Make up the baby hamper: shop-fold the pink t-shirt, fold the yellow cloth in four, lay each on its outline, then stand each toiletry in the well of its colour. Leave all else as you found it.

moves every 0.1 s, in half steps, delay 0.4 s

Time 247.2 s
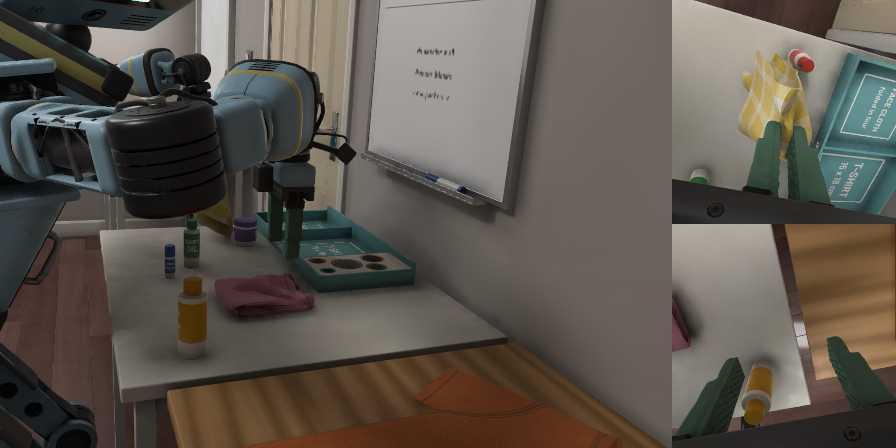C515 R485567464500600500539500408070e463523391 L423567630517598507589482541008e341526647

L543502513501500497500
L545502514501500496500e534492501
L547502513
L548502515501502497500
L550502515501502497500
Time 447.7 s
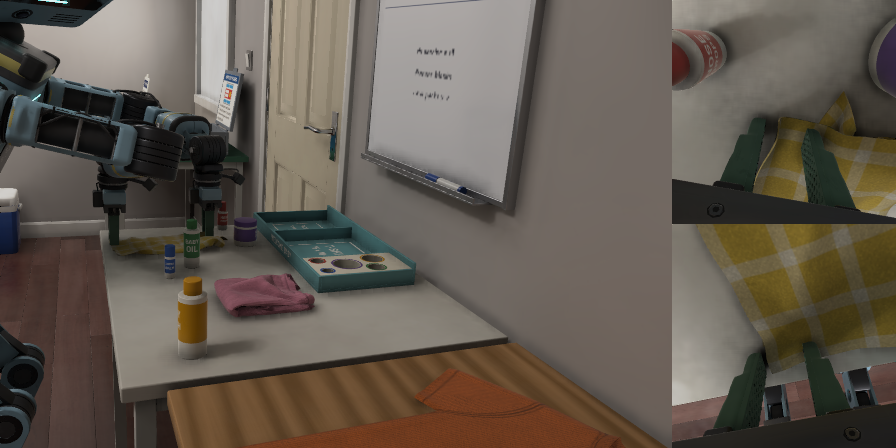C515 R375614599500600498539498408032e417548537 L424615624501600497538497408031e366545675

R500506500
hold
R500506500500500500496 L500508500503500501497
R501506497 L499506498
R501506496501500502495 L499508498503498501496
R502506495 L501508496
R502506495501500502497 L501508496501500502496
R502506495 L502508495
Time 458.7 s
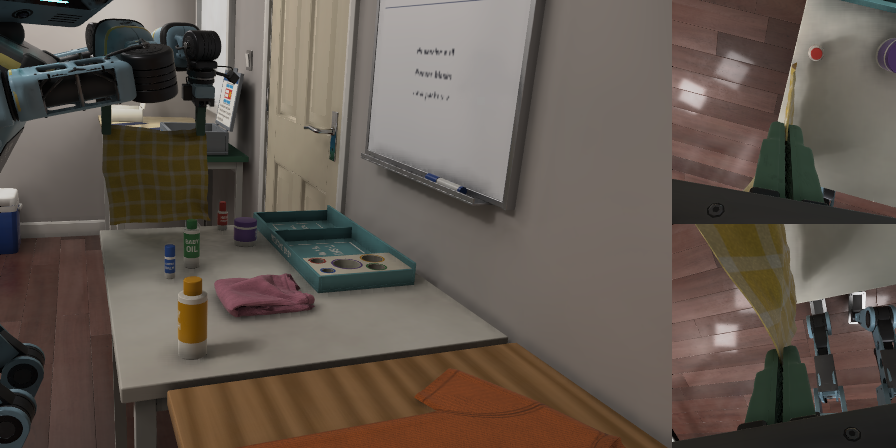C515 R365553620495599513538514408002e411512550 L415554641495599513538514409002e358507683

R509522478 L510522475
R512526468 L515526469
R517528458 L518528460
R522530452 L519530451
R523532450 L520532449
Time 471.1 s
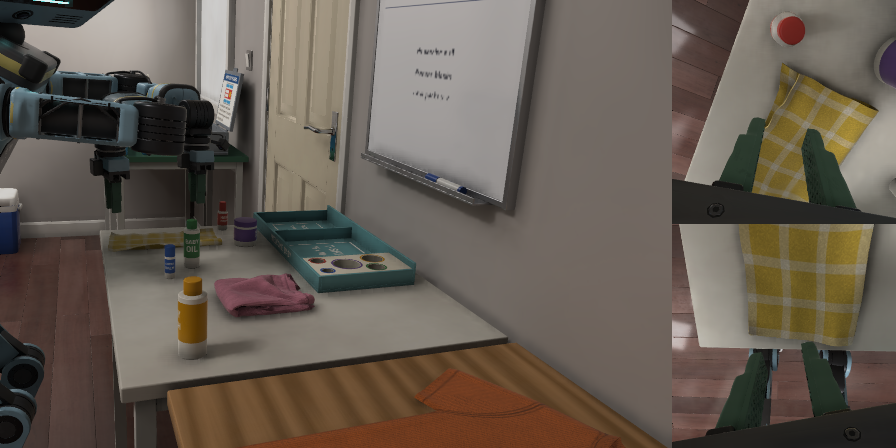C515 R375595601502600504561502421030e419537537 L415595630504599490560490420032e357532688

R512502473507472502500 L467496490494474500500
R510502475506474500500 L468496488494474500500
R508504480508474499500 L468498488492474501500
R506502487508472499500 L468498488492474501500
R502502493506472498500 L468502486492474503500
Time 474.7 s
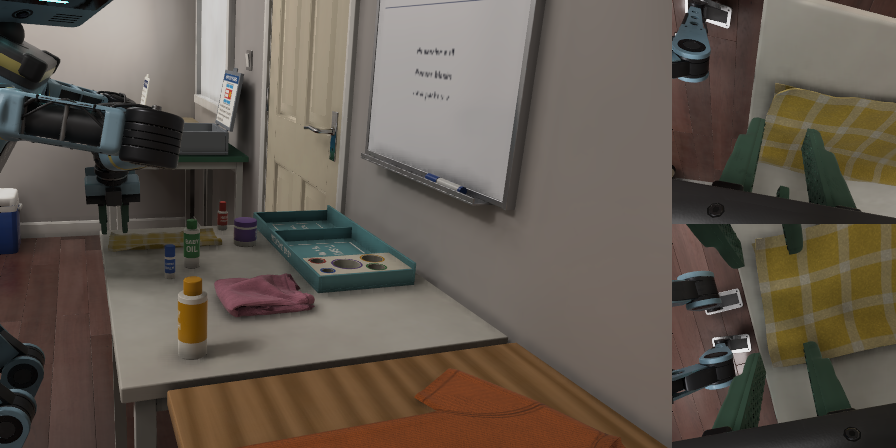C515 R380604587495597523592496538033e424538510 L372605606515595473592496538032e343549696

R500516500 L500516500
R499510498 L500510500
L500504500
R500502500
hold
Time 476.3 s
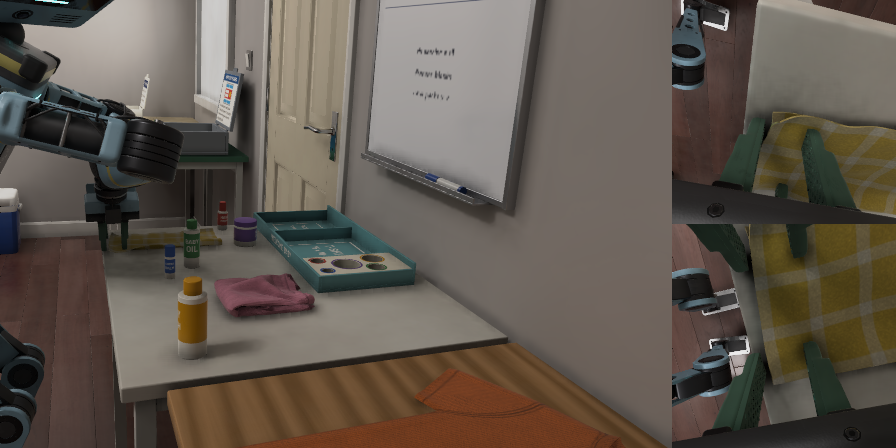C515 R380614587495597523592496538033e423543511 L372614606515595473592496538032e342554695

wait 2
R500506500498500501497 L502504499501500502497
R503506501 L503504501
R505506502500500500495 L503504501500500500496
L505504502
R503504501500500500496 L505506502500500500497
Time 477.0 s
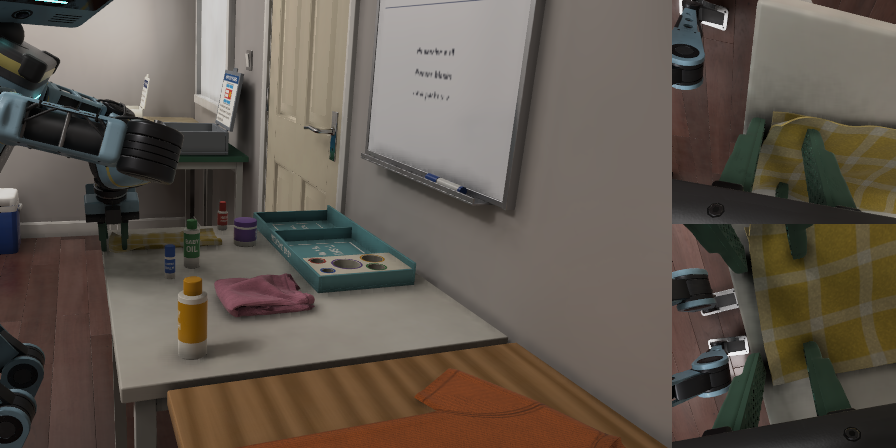C515 R380614587496597523592495538033e423544511 L372614606516595473592495538031e342555695

R505504502
R505506502500500500497 L505504502500500500497
R505506502
R504506501500500500497 L505506502500500500497
R507506502 L506506504
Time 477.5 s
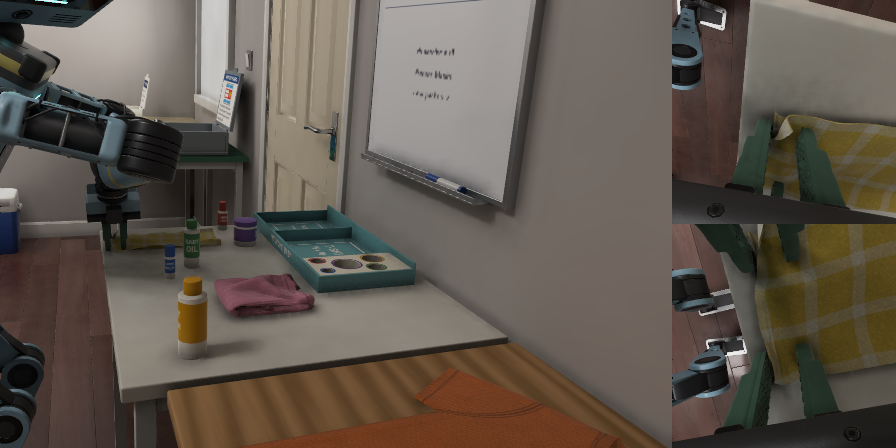C515 R381614587496597523592495538022e423543512 L373614606516595473592495538022e342554695

R507506502502500499496 L506504504502498499496
R507506502 L508504504
R506506500499500498497 L505506502500500500497
R507506502 L506506504500500500500
R507506502499500498495 L506506504502500499495
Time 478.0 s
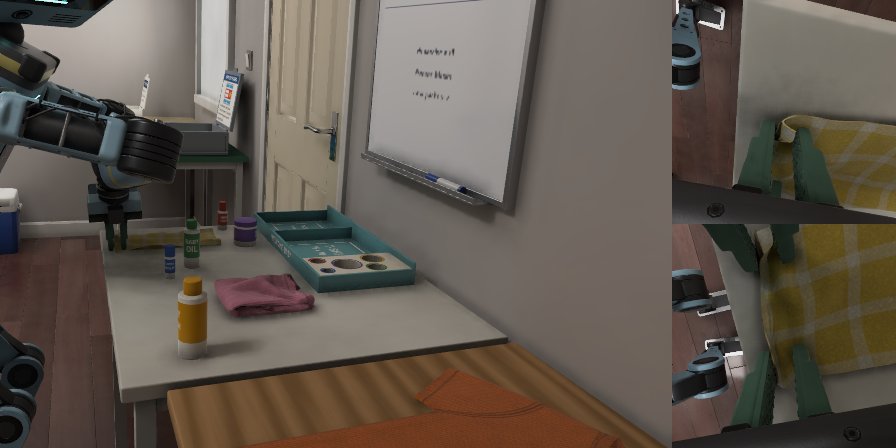C515 R382614588497597523592494538013e423543512 L374614607517595473592494538012e342554695

R507506502500500500495
R506506500500500500500 L503506503
hold
hold
hold
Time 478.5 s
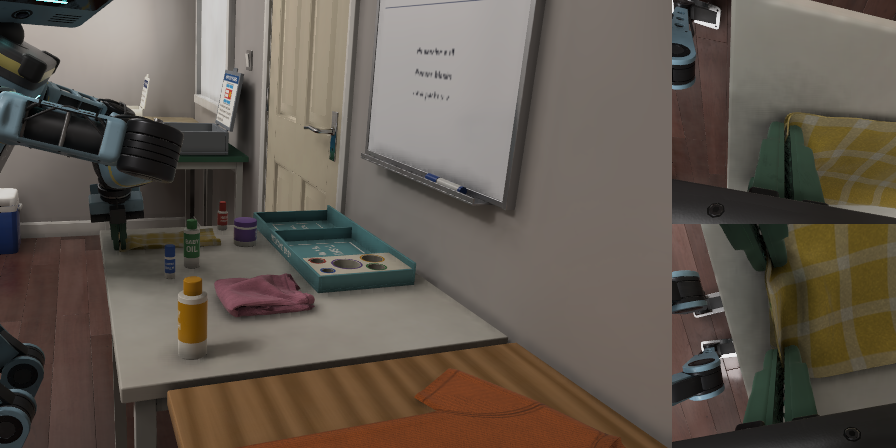C515 R383614589498597524592493538004e423543511 L375614607518595474592493537002e342554695

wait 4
R504504499 L503502503
R504500501 L503498503500498500500
R504494501 L503492503
R504486501 L501486504
R504480501 L503480503
R506476500497502499500 L503478503
R507474502 L505476502
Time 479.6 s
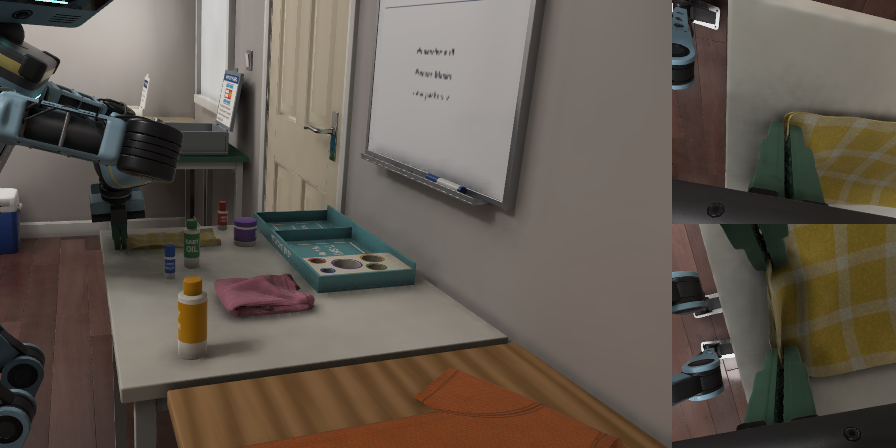C515 R383614589498597524592493538003e423543511 L376614607518595474592493538002e342554695

R508474504 L505474502
R510474503 L507472502
R515470506 L510470505
R520464508 L517466507
R522460509 L522460509
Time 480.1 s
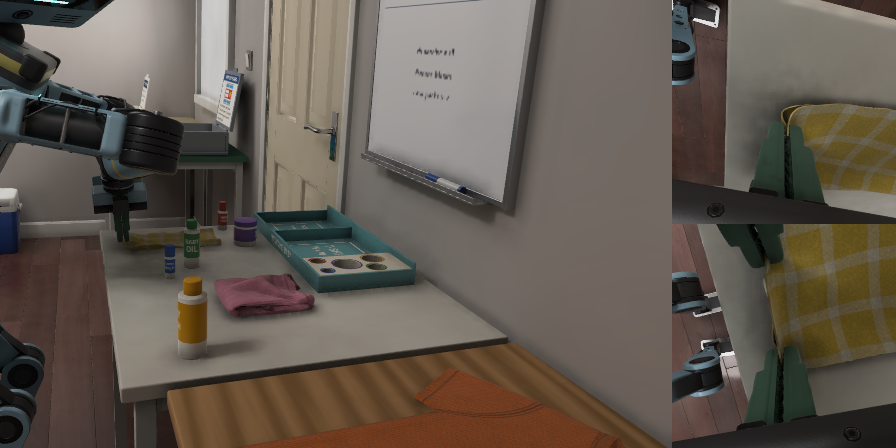C515 R385608589499597523592492537003e424539511 L377609608518595474592493538002e342551696

R527458512e501466496 L525456510e508464504
R530456513 L527454512
R532454514 L530454513
R532456512 L530456513
R530456513 L532456512
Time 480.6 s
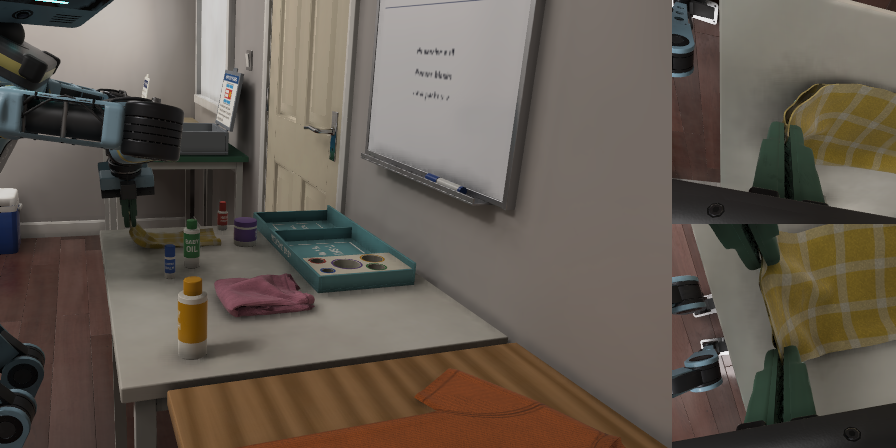C515 R389599591499597523592493537003e424534510 L380600609518595474592493538002e344546696

R529460511 L530460513
R527466512 L525464510
R522472509 L520470510
R515480507 L515480507
R510488503 L510488505
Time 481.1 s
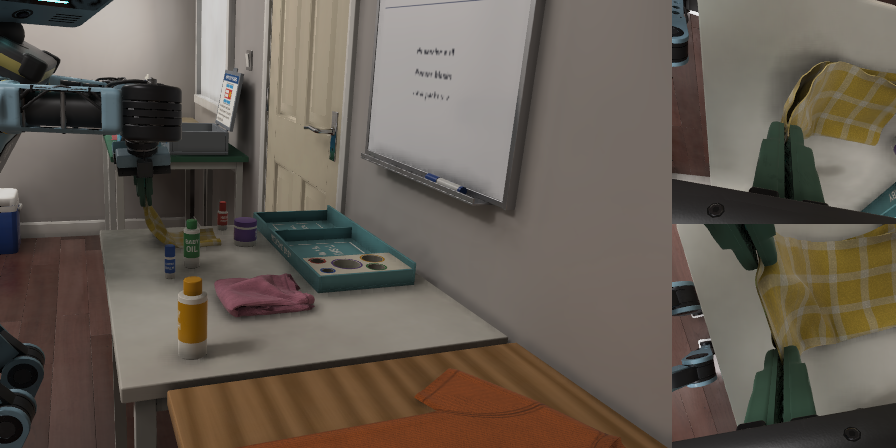C515 R397587594498597523592493537003e424526510 L388588613518595474592493538002e345538697

R505494502 L504494501
hold
L500500500
hold
hold
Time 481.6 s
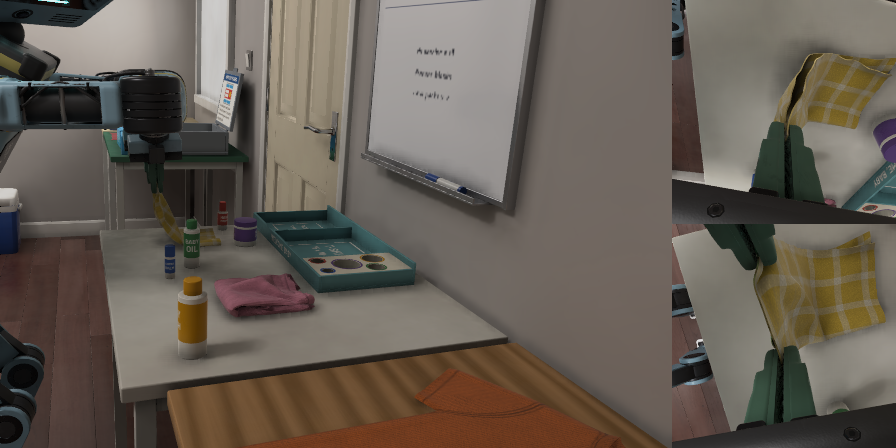C515 R402580596498597523592493537003e424523510 L393581615518595474592493538002e346534697

R504494501 L505492502
R510484505502498499500 L510482505499500498500
R520470508e498482501 L520470508501500497500
R525460510e498476501 L525460510
R530450513e497470503 L529452511
R532448514 L532448514
R532446514502500499500 L532446514501500497500e508468493
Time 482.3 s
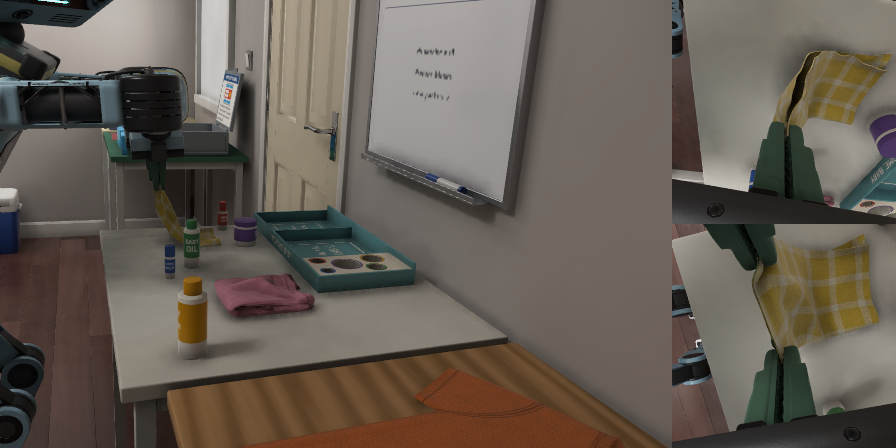C515 R403578597499597523592492538003e424522510 L395579615518595474592493538002e346533697

R530450513 L530448513e505470496
R528452514501500497500 L527452512e508476493
R525458512 L525458510499500498500e506480494
R525456512501500497500 L525456512501500497500
R524456513501500497500 L524456513501500497500
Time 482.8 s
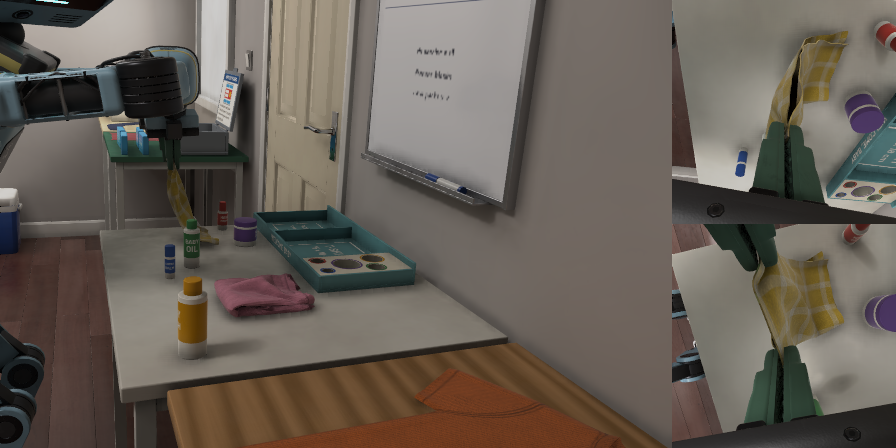C515 R411566600499597524592492538003e423516511 L402566618519595475592491538002e348527695

R524458513501500497500 L524456513501500497500
R524460513501500497500 L522458514
R522462514501500497500 L522462514501500497500
R520466514501500497500 L521468512501500497500
R520470514 L519470512501500497500
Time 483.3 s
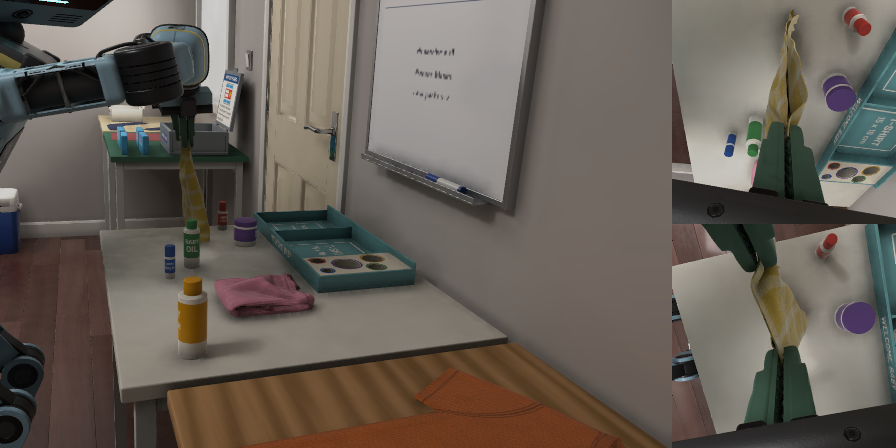C515 R418554603500597525592490538003e422510513 L409555621521595475592490538002e350520693

R520472514501500497500 L517470513
R516474516 L516472516
R515474514 L514474516501500497500
R514478516499500498500 L512478517
R514480516 L512480517
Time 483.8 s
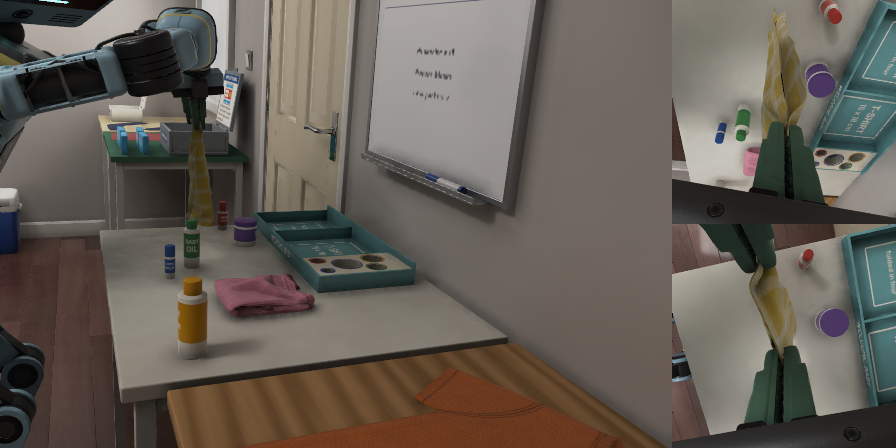C515 R424543607502597526592488538003e421507518 L415544625523594476592487538002e352516691

R517486517501500497500 L514486516
R517490517e494490519 L519490517
R520496521501506497500e493490522 L522496520501506497500
R523498524501510497500e492492526 L528498524501510497500
R528502526499512498500 L533500529501512497500
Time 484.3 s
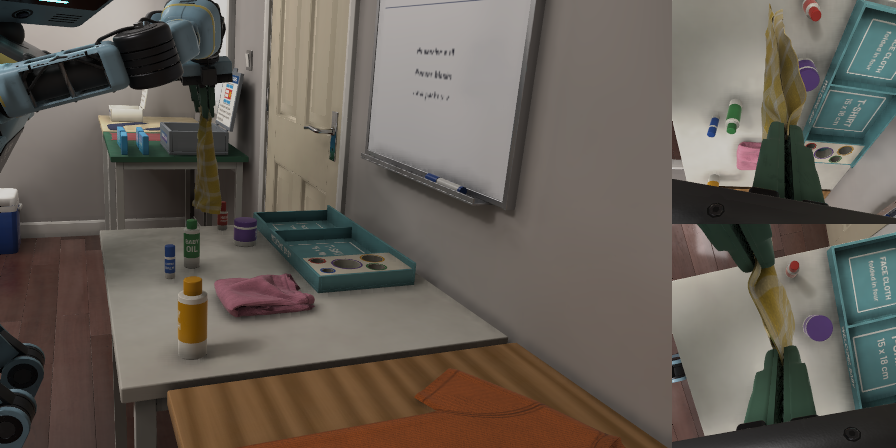C515 R428537611503597526592487538003e419504523 L419538629524594476591486538002e352514690

R531500527501512497500 L538500531501512497500
R531502529501514497500 L539500533501512497500
R534502531501514497500 L541500532501512496500
R531500529501512497500 L541500532501512496500
R531500527501512497500 L539500533501512497500
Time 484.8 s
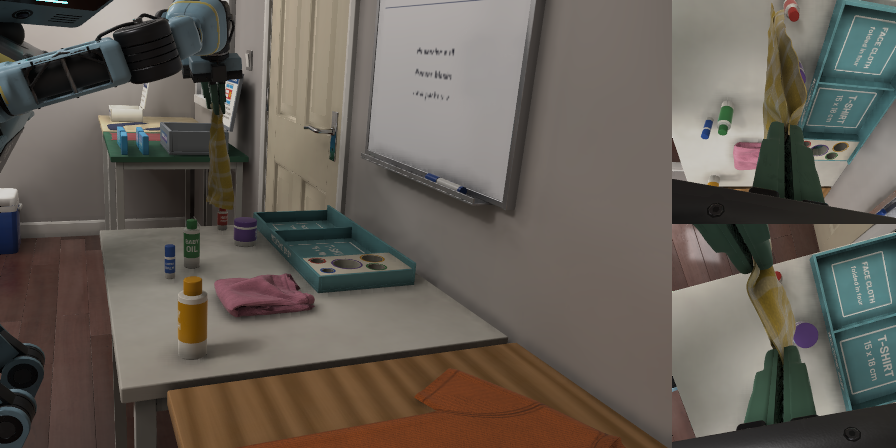C515 R434535617506596526593485532003e417502529 L426536635524594475593485532002e354514689

R528500524501512497500 L535500528501512497500
R522500522501512496500 L529500524501512497500
R516500516501514496500 L520500516501512497500
R511500509499512498500 L514498510501512497500
R507500502500508500500 L508498506501508497500
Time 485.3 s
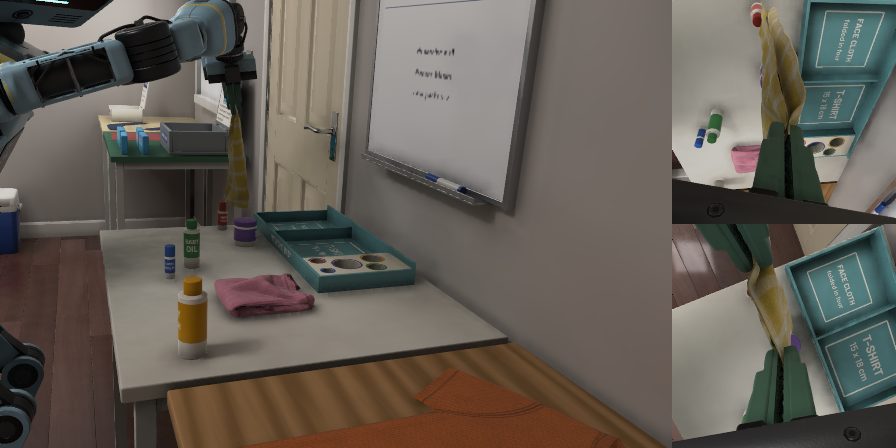C515 R442536625511596526596483521003e414503539 L436536644523594473596483521002e358514686

hold
R500500500 L500500500
hold
hold
hold
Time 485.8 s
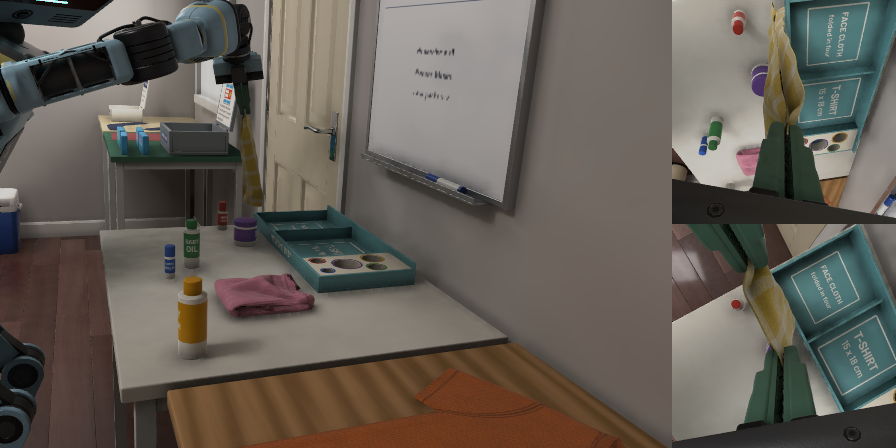C515 R447536628515596525598481511003e411503545 L442536648522593471598481511002e361514682

hold
hold
B501496503
B502490508
B504482514
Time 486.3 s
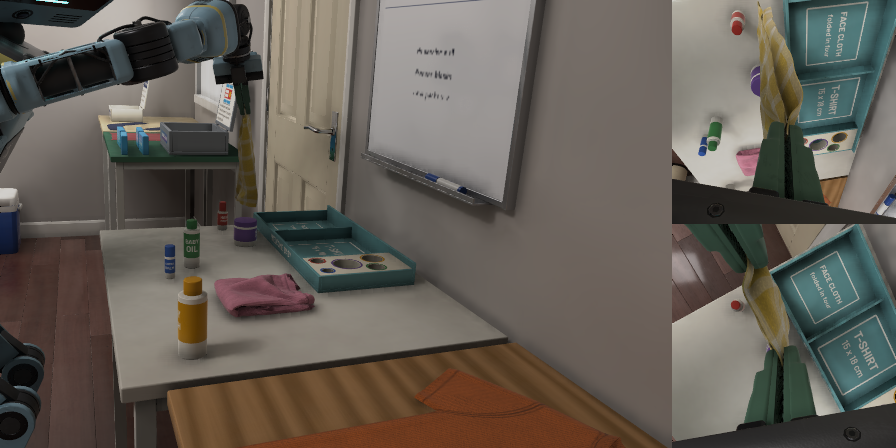C515 R447536628516596525598481511003e412503545 L442536648522593471597480511002e360514682

B505475519
B506470523
B507468525
B507469525
B507471524
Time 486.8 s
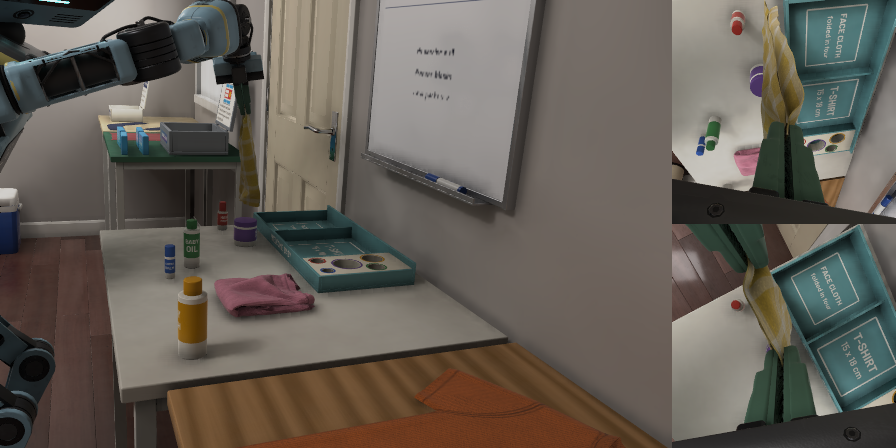C515 R447536628515596525597481512003e414503544 L442536648522593472597480512002e360514680

B506475520
B504482515
B502490508
B501495504
B504494504
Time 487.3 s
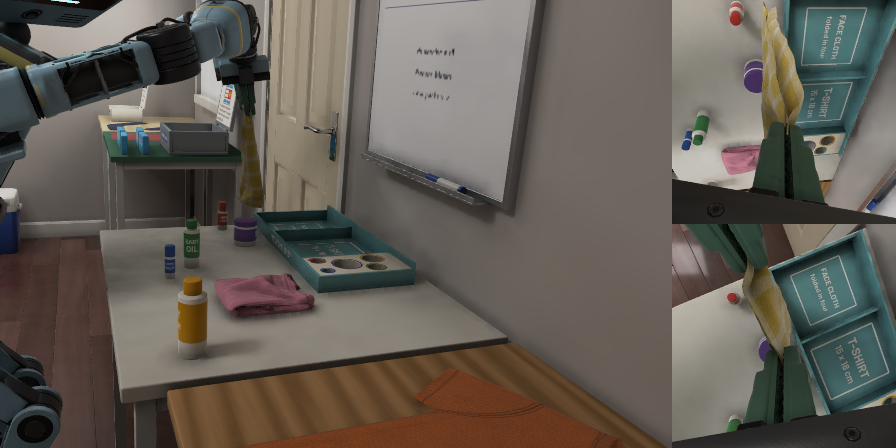C515 R450536626513596526596481522003e424503540 L443536645525593474596480522002e358514671

B510488509
B516480515
B521473520
B524469523
B525468524
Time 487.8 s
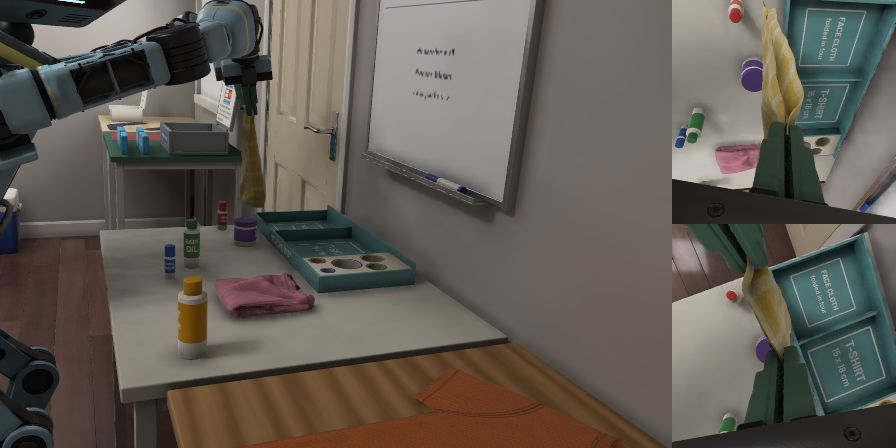C515 R451535626512596527595481525003e429503538 L443536645526593475595480525002e358514667

B524468523
B523471521
B519475518
B514481514
B508489509
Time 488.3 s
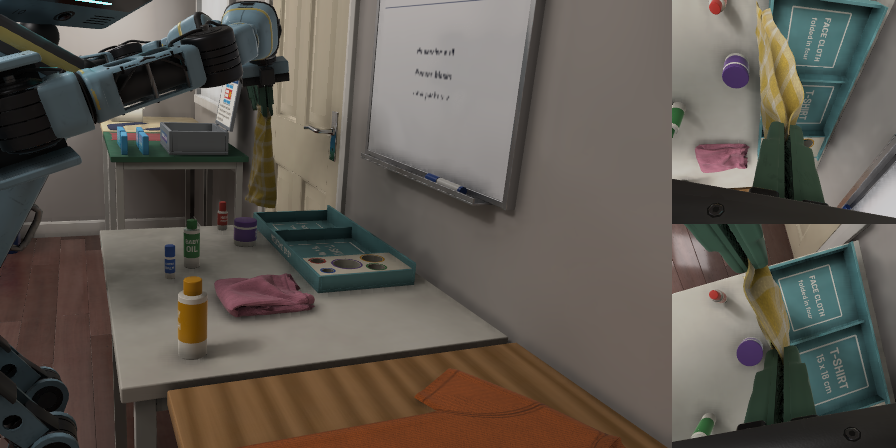C515 R461536628510596528593481532003e445503540 L452536646528593477593480532002e365514663

hold
hold
hold
hold
hold
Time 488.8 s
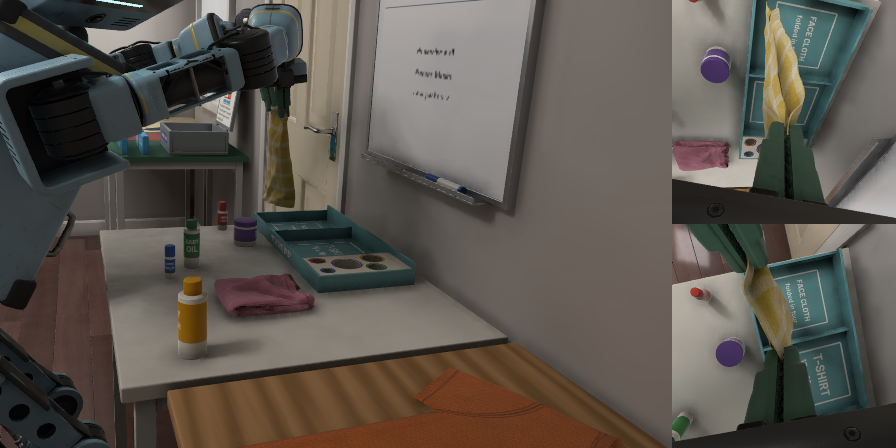C515 R470536630508596528591481537003e459503541 L460537648529593479591481537002e372514659

hold
hold
hold
hold
hold
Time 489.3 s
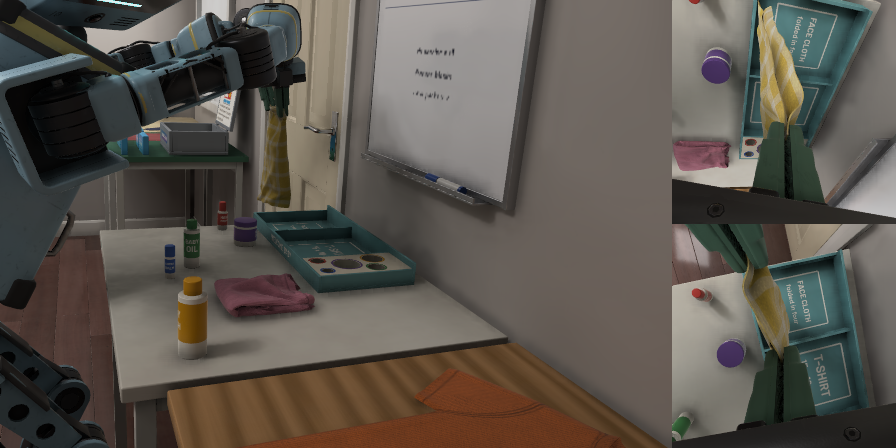C515 R469536631508596528591481537003e458503541 L459536648529593479591480537002e371514659

hold
hold
hold
hold
hold
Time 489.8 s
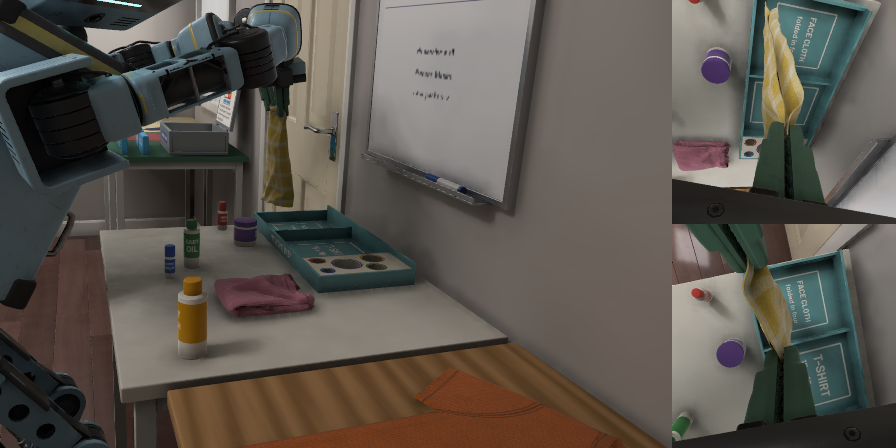C515 R469536631508596528591481537003e458503541 L459536648529593479591480537002e371514659

hold
hold
hold
hold
R500504500 L500504500
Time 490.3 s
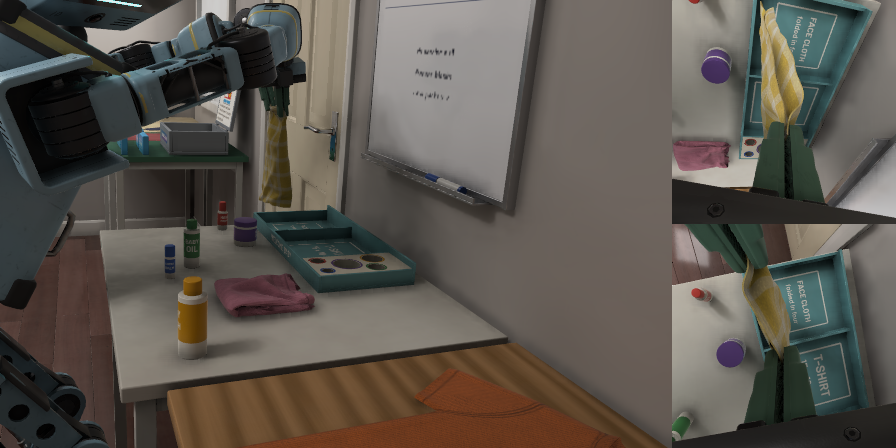C515 R469536631508596528591481537003e458503541 L459536648529593479591480537002e371514659

R500508500 L500508500
R500514500501500497500 L500514500501500497500
R500520500 L500520500
R502526499 L500526500
R502528499499500498500 L503528501
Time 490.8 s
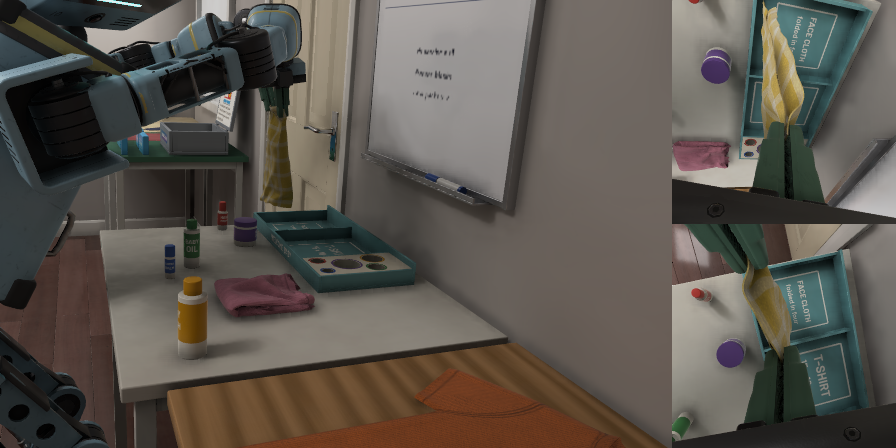C515 R469536631508596528591481537003e458503541 L459537648529593479591480537002e371514659

R500528500 L503528501
R500530500 L500530500501500497500
R500530500 L500530500
R500528500501500497500 L500528500
R500522500 L500524500
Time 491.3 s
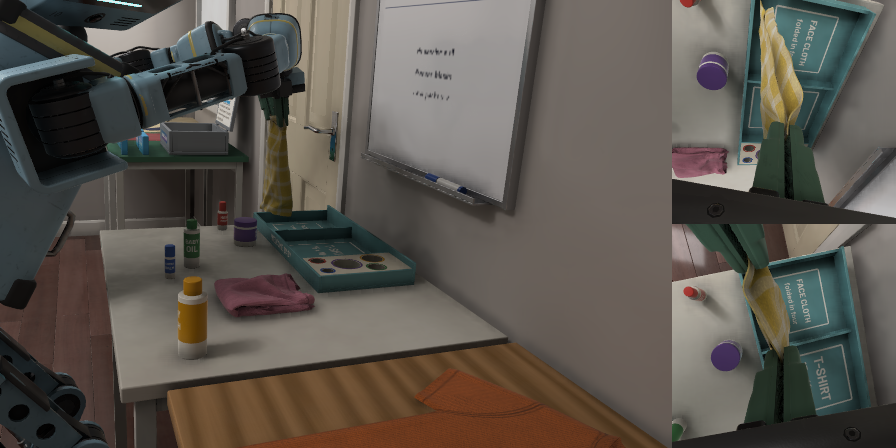C515 R469541631510595529591480537003e461506540 L459542648530593479591479537002e370517661

R502520499 L500520500
R497516499 L497514499
R495512498 L493512498
R490510495 L489512498
R485510493 L485510494
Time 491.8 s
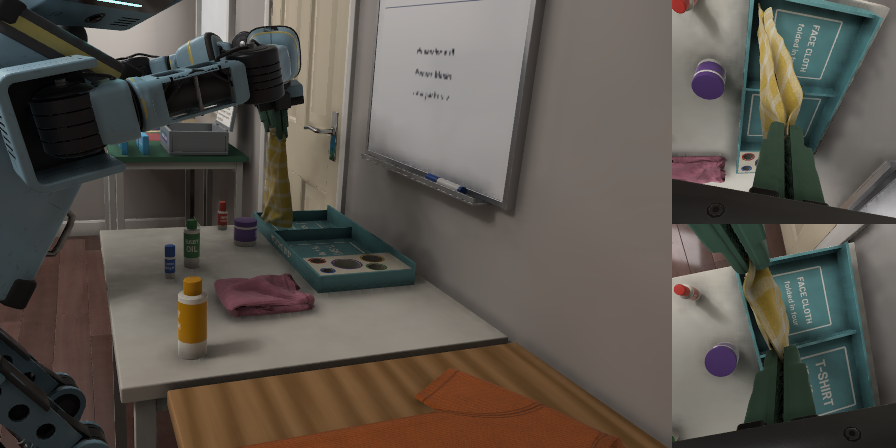C515 R469549631511595529590478537003e463509539 L459550648531593479590478537002e368522662

R482510491e506496492 L483510493
R482508491499500503500e504494492 L482508491
R483506493 L482508491
R483506493 L483506495499500503500
R488504496 L488504496
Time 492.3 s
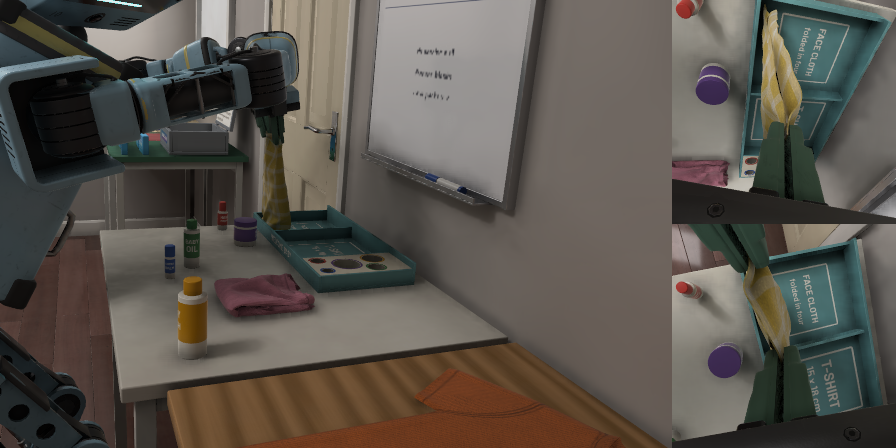C515 R467553630511595529590478537003e464511538 L457553647531593480590478537002e366524664

R492504496 L492502496
hold
hold
hold
hold
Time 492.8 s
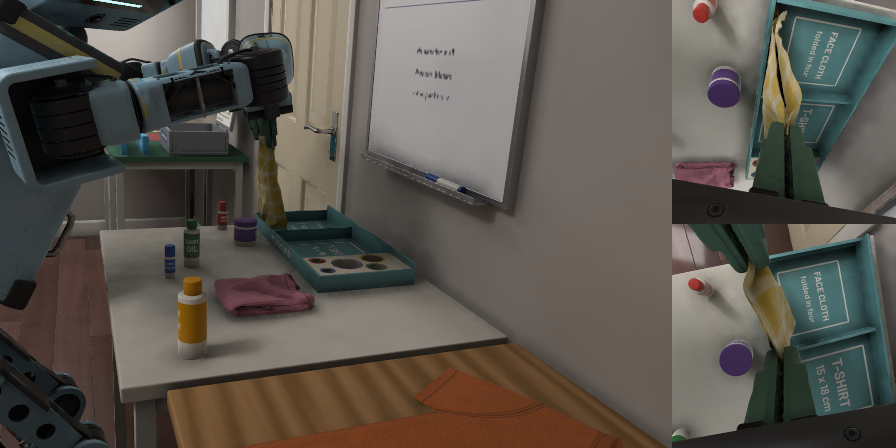C515 R463554628510595529590479537003e465510536 L453555646530593479591479537002e362525666

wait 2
R504502501 L504504501500498500500
R510506503 L510508503499498498500
R518512509499500498500 L517512507
R525516512501500496500 L527516512501500497500
R547520520504500492500 L547522520504500492500
R567526528505500490500 L567526528504500488500
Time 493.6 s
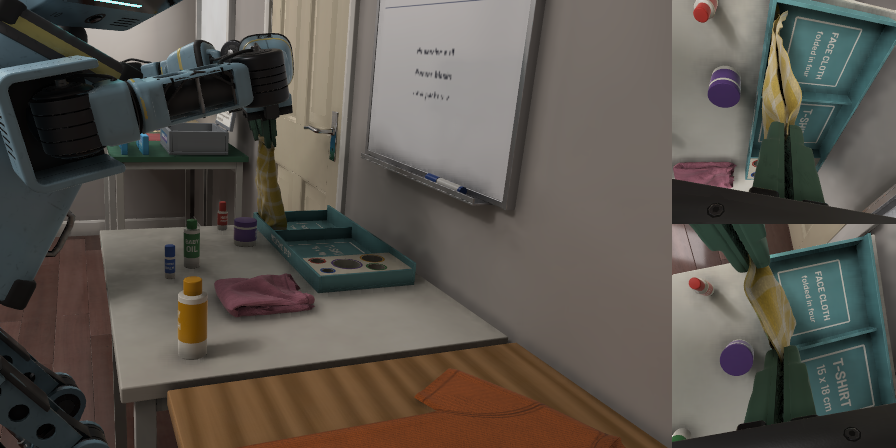C515 R463555628510595529590479537003e465511536 L453556646530593479590479538002e362526666

R579538532506500487500 L579534532507500485500
R583544532507500483500 L583542532507500485500
R573544528507500483500e488524519 L573544528507498485500
R557540523506500487500 L558540522506498485500
R546536518506500487500 L545536518506500487500
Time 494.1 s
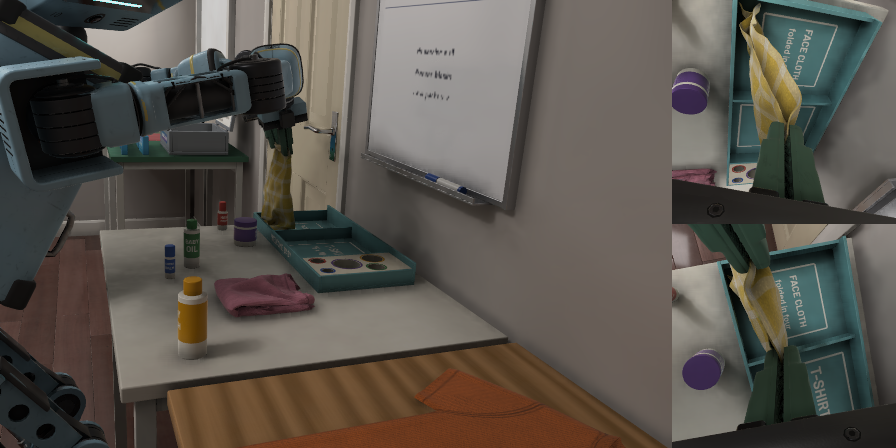C515 R475560633516594531589473537003e464514539 L465561650536591481589472537002e368528663

R537538515504500488500 L538534517505500490500
R534536513504502492500 L534536513504500492500
R532536512502500495500 L530536513504500492500
R527536512502500495500 L527536512
R523534511502500495500 L525534512502498495500
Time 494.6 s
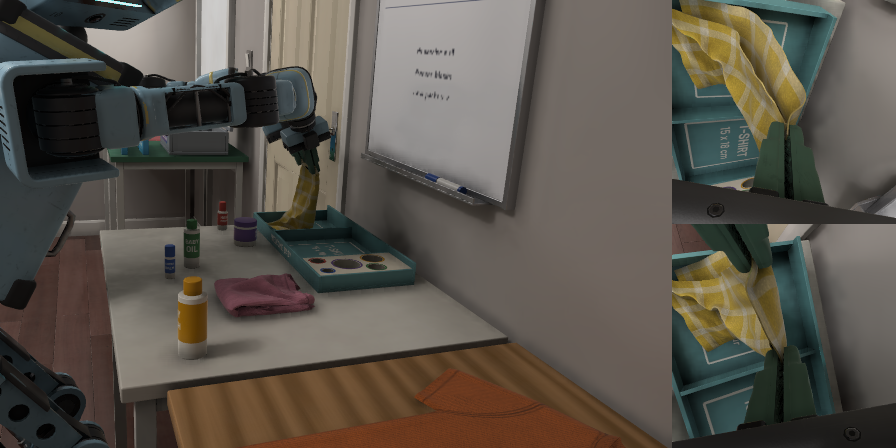C515 R490570639526590535585461535003e461522544 L480571656546587486585461535002e379533656

R518526509502500495500 L520524508502498495500
R513516506502500495500 L513516506502500495500
R507508502 L506508504
hold
hold
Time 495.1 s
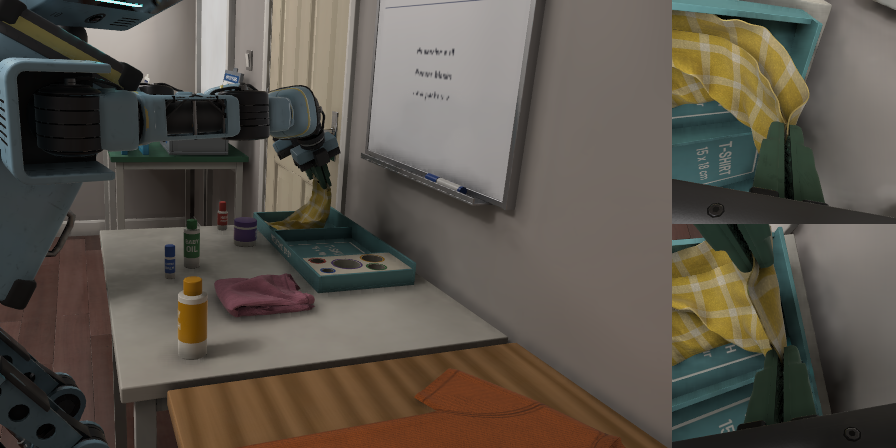C515 R499581642532587537583455534003e457529549 L489582660552585488582455534002e385537650

hold
L500500500
R500498500 L500498500
R497490499499500503500 L497490497499500503500
R493478498 L492480496498500505500
R490464497498500505500 L490466495498500505500
R487454494498502505500 L485456494498500505500
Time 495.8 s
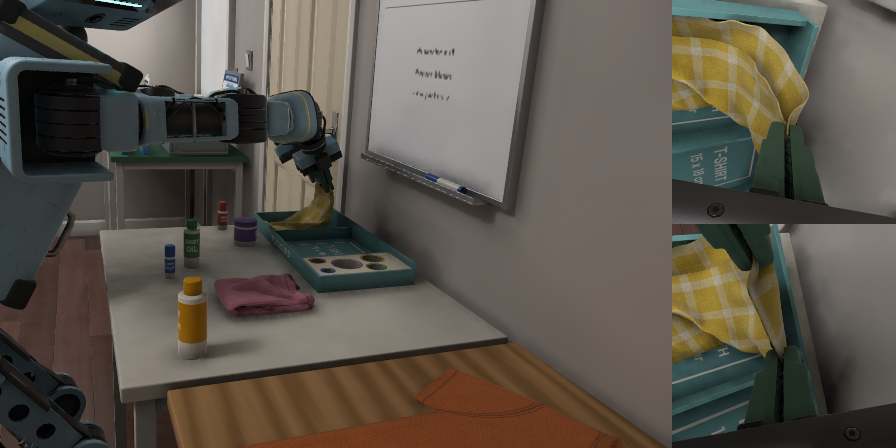C515 R500582643533586538582454534003e456531550 L490583660553584488582453534002e386539649

R485448494498502505500 L482450491498500505500
R485446493498500505500 L480450492498500507500
R480448492498500507500 L480450490498502507500
R480450492496500508500e500464494 L478452491496502508500
R478450491496500508500e499464496 L476450491496500508500e492470507
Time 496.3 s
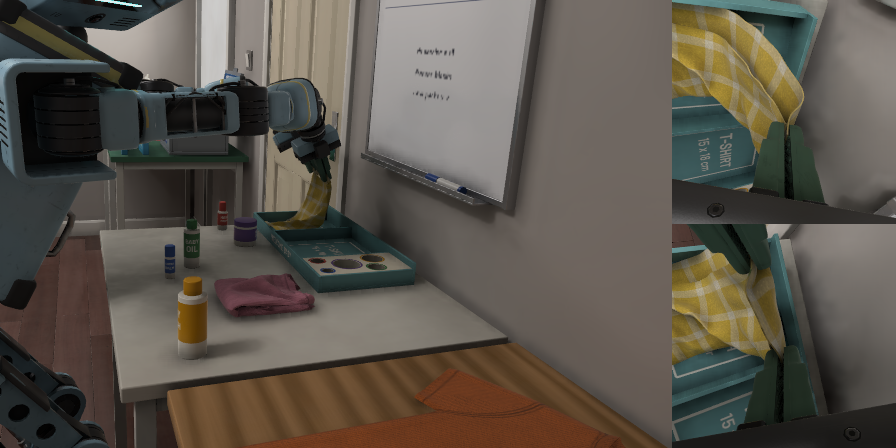C515 R498575642531588537584457534003e456527549 L488576659550586487583457535002e385535650

R475448490496500508500 L473450490496500508500
R473442488498500507500 L475440488498500505500
R469462485494500508500 L469464485497500510500
R473456488496500508500 L471456489496500508500
R469462490496498508500 L470460487496500508500
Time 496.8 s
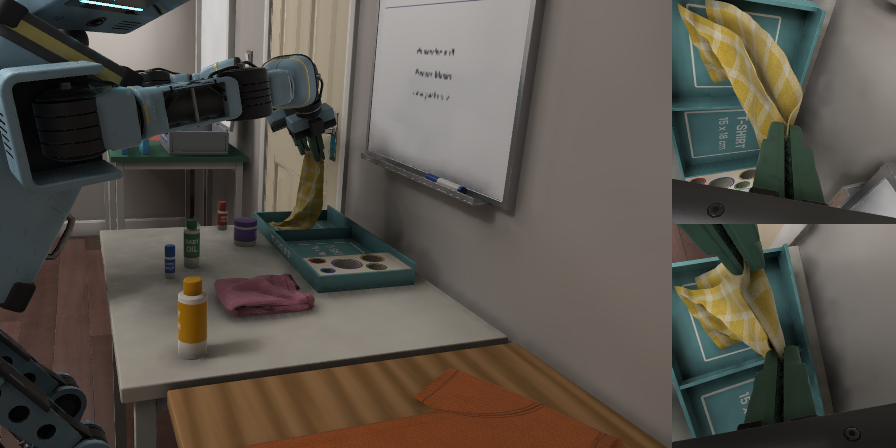C515 R493562640525591534586463535003e457519548 L482564657544589485586464535002e383529652

R470468487498500507500 L470468487496500508500
R469470485498500507500 L469470485498500507500
R469472485498500505500 L468474486498500505500
R466474487496500506500 L466474487498500505500
R466478487496500508500e502482489 L466476487496500506500
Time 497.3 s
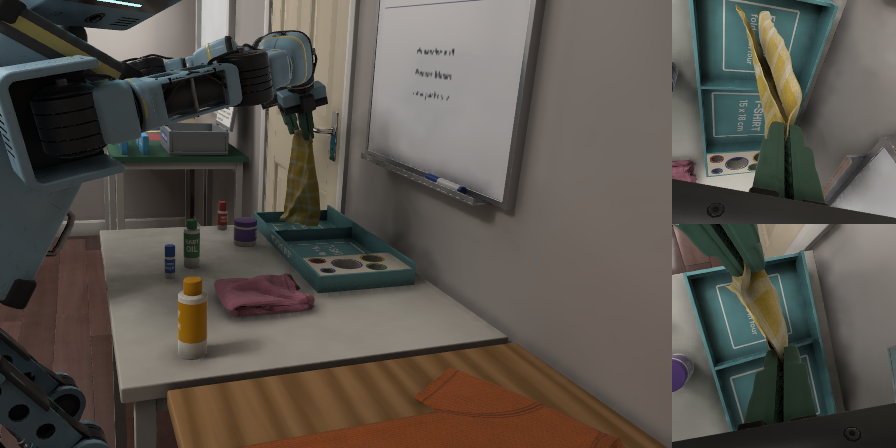C515 R484548637518593532588470536003e457512546 L474550653538591482588470536002e379521655

R468480486e506480487 L468480486496502508500
R469484485498500505500 L468488486498500507500
R468492486498500505500 L468492486498500505500
R468496488498500505500 L468496488
R470498487 L471500489499500503500
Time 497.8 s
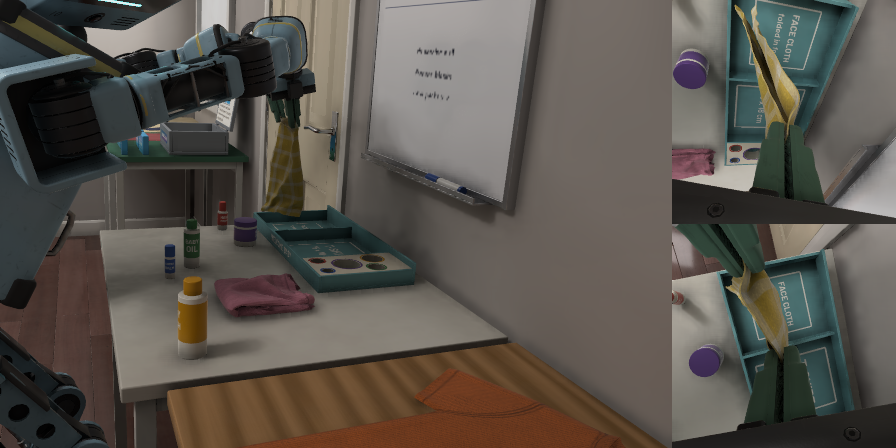C515 R476541633513595530590476536003e459507542 L465543650533592480590476537002e374518658

R470500487 L470502487
R468500486 L469500485499500503500
R468500486499500503500 L468500488499500503500
R468500486 L470500487
R470500487e505494490 L473502488499500503500
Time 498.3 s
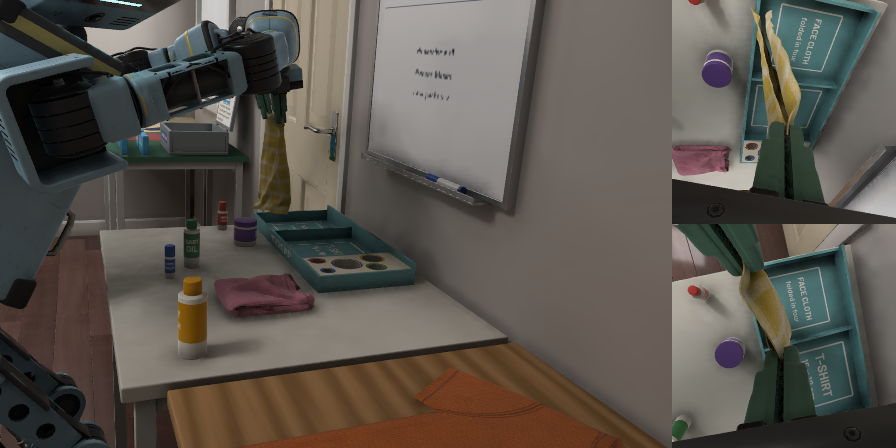C515 R467540629510595528591479537003e461505539 L457541646530593479590479538002e369518662

R473500488499500503500e503492490 L473502488
R477500489e502494495 L476500491
R480502492499498503500e502496495 L480500492
R485502494e502500495 L487502494499500503500
R490504497499500503500 L492504496
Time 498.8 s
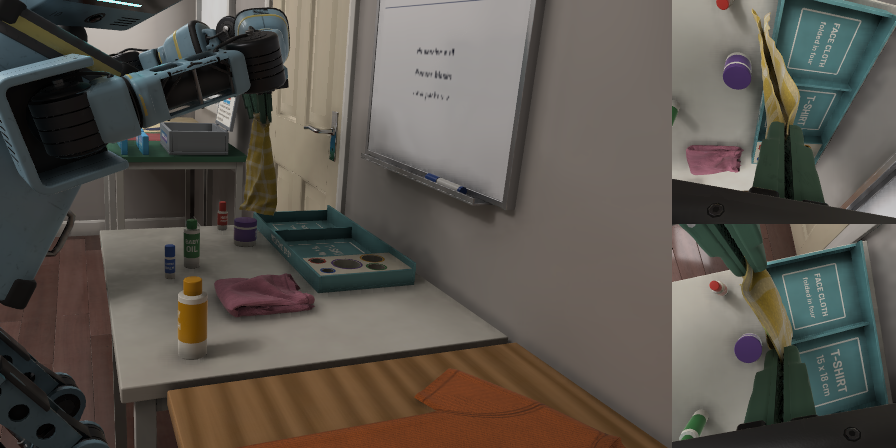C515 R459540626509596528591480537003e463504536 L449542643528593478591481538002e363519665

R497506499 L497506499
R498512501 L498512501
R500520500 L500520500
R500526500 L500526500
R500530500 L500530500
